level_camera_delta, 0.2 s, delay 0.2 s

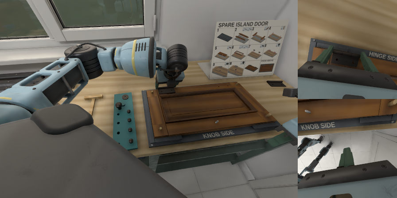R 389 348 130, -1 100 0, 96 1 28, 0. L 87 387 431, -4 92 39, 99 -2 13, 84. Base. Head 34 49. Camera 438, 0 75 66, 100 0 0

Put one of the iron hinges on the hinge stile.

R500500500 L500501500500500500511 B500500500
